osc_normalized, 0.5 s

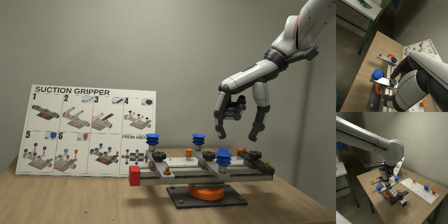R 445 -101 200, 0 0 -100, 63 77 0, 34, tips 21 28 177, 21 106 178, 9 62 105, -14 57 94, -30 55 85. Base. Camera -34 497 363, 78 -60 -16, -60 -80 6

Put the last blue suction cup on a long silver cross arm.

[0.524, -0.501, -0.073, 0.003, -0.004, -0.115, 0.50, 0.000, 0.000, 0.000, 0.000, 0.000, 0.000, 0.000, 0.000, 0.000, 0.000, 0.000, 0.000, 0.000, 0.000, 0.000, 0.000, 0.000, 0.000]
